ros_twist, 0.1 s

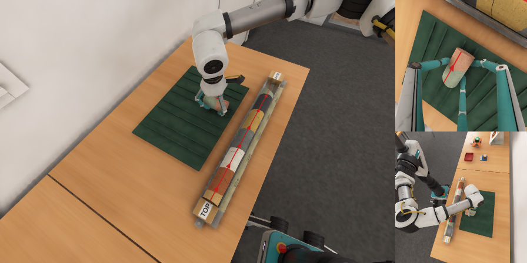R 559 -391 22, -3 -27 -96, 13 95 -27, 54, tips 0 -38 200, 24 20 200, -24 20 200. Base. Camera 445 49 584, 21 -46 -86, -92 -39 -1

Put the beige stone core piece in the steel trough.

twist: {linear: {x: 0.000, y: 0.000, z: 0.000}, angular: {x: 0.00, y: 0.00, z: 0.00}}
gripper: {position: 0.096}
thumb: {thumb_x: 0.000, thumb_y: -0.073, thumb_z: 0.000}
index: {index_x: 0.046, index_y: 0.028, index_z: 0.000}
middle: {middle_x: -0.050, middle_y: 0.028, middle_z: -0.001}
cmd_vel: {linear: {x: 0.000, y: 0.000}, angular: {z: 0.00}}
